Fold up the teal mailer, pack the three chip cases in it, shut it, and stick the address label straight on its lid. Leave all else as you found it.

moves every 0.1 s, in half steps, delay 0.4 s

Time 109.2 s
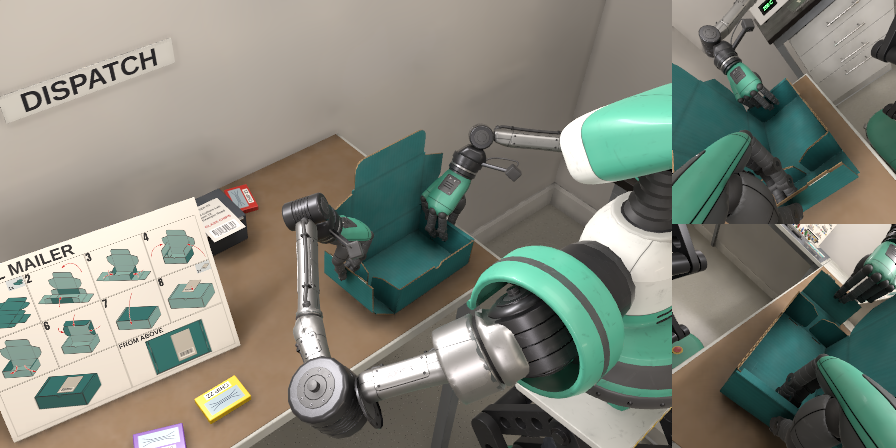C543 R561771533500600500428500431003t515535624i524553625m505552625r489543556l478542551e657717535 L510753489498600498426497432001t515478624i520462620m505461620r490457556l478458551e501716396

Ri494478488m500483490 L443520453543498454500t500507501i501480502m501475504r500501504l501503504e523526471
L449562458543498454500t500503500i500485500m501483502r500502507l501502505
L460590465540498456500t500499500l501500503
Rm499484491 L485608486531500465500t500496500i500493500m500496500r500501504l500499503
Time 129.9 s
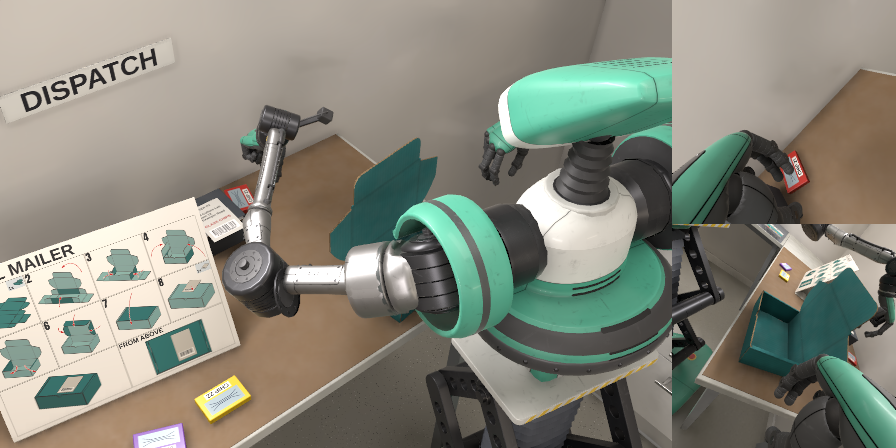C543 R592744551500600500411500455032t515523624i524570626m506570625r490540567l479540559e684701525 L468743550500600500543500410031t515476624i524430626m506430625r490460567l479461560e473710445

B496498507
B495497509
B496498507
L496502505t500504500i500496500m500496500 B501501498
L477514522500502500500t500510500i500490500m500490500
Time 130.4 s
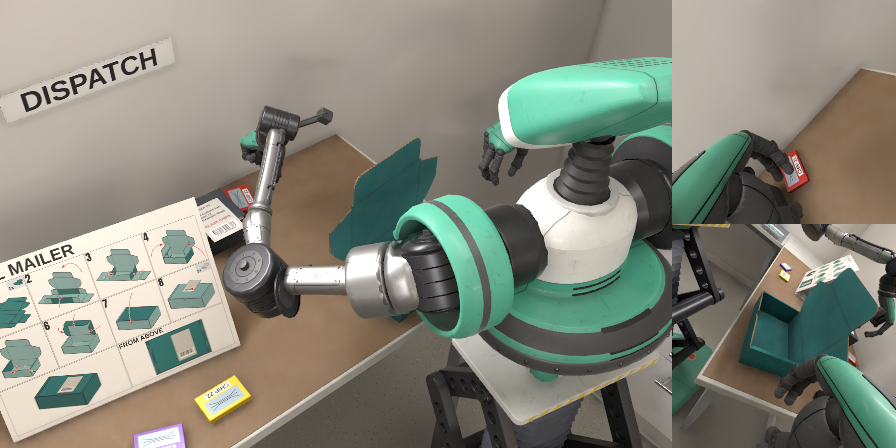C543 R591744551500600500411500455032t515523624i524570626m506570625r490540567l479540559e684701525 L468743549500600500543499410031t515476624i524430626m506430625r490460567l479461560e473710445

L458526541500504500500t500515500i500485500m500485500
L454532546500504500500t500518500i500483500m500483500
L461526541501504502500t500518500i500482500m500482500
L466530538t500518500i500482500m500482500
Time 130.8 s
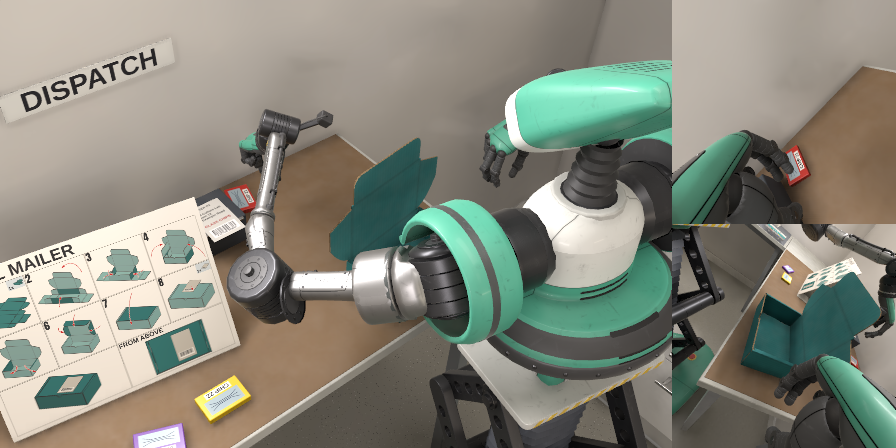C543 R592744549500600501411500454032t515523624i524570626m506570625r490540567l479540559e684701525 L468742548500600500544500410034t515478624i524428626m506428625r490460567l479461560e475710442

L466536538501502502500t500517498i499486499m500483500
L464546536t500511498i500491498
L468550534
L476558525
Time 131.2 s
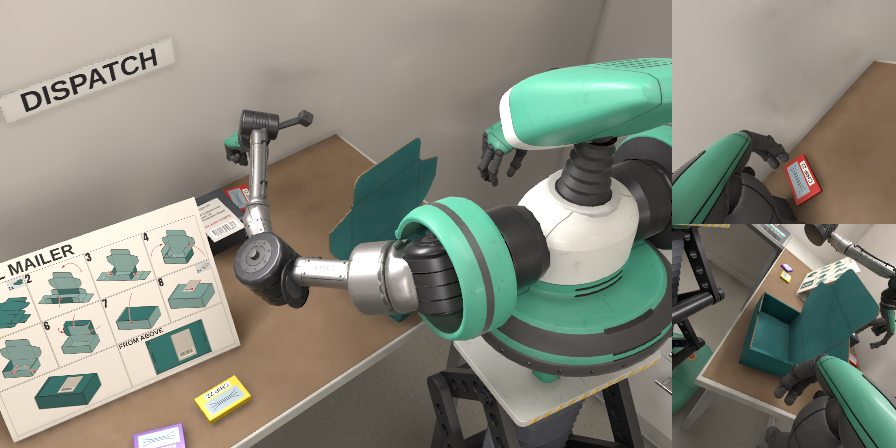C543 R591744550500600500411500454032t515523624i524570626m506570625r490540567l479540559e684701525 L459749556500600499541499409070t515495625i524410626m506411625r490460567l479461560e477711451

L486552515
L495530506
hold
L498500501501502502500
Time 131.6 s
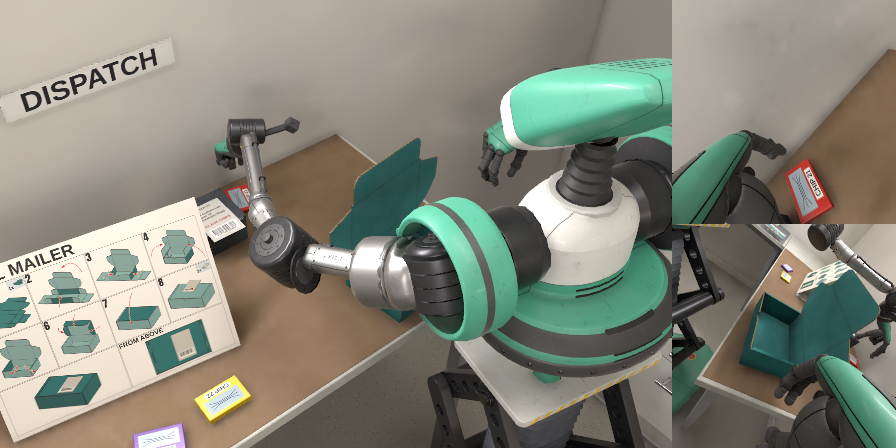C543 R591744550500600500411500454032t515523624i524570626m506570625r490540567l479540559e684701525 L451758563500600499541499409096t515512623i524398626m506394625r490460567l479461560e482710460

hold
hold
hold
hold
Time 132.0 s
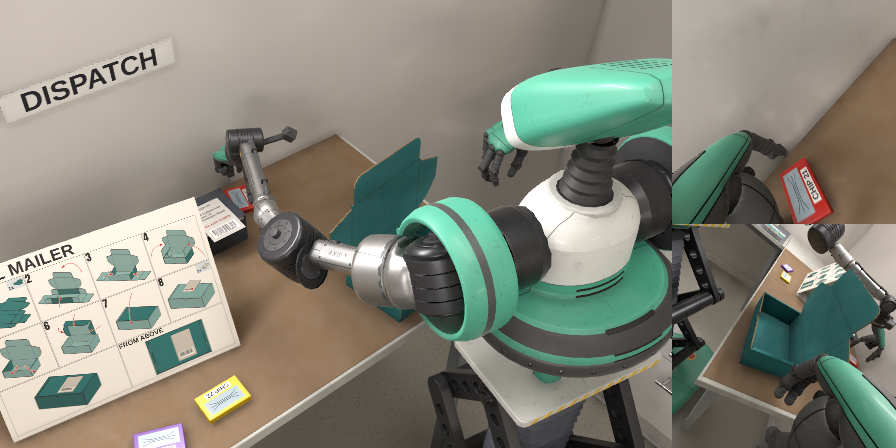C543 R591744550500600500411500454032t515523624i524570626m506570625r490540567l479540559e684701525 L449765565500600500540500409096t515512623i524399626m506394625r490460567l479461560e485711464

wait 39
L500502500
L494520505503500500500
L490542510507500502500
L494548509
L498544504
L500532503
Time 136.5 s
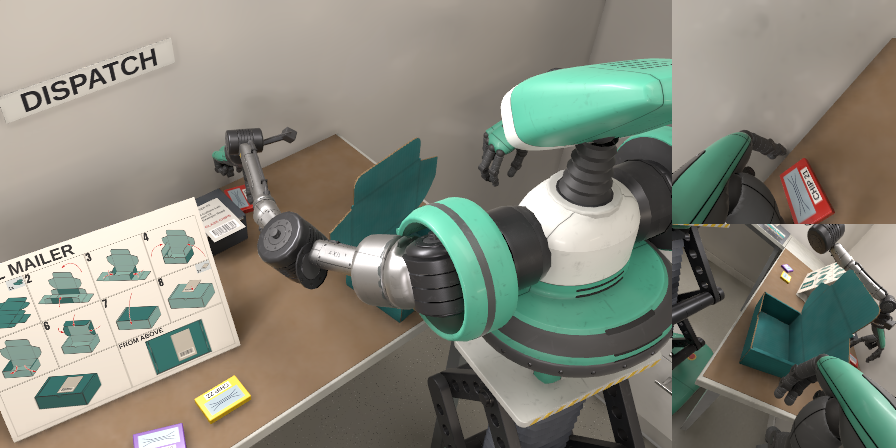C543 R591744550500600500411500454032t515523624i524570626m506570625r490540567l479540559e684701525 L449765566499600500540500408096t515512623i524398626m506394625r490460567l479461560e486711464

L500524500
L500514500
L499510498
L498504501
